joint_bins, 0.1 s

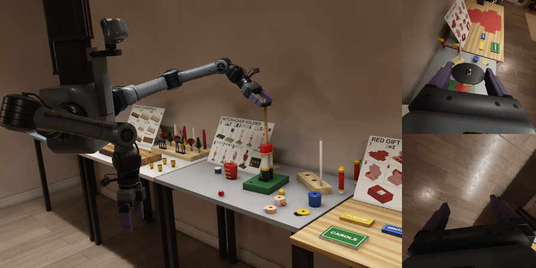R joints -27 110 14 125 -68 6 134, 349 -416 981, 0 0 -100, 0 100 0, 94. L joints 105 55 -94 64 -51 19 -100, 733 410 1212, 69 -39 -61, -49 -87 0, 74. Torso joints 429. Base. Camera 825 -1502 1532, -21 95 -23, 98 20 -7

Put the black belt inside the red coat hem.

128 128 128 128 128 128 128 255 121 130 129 131 134 126 128 175 128 128 128 128
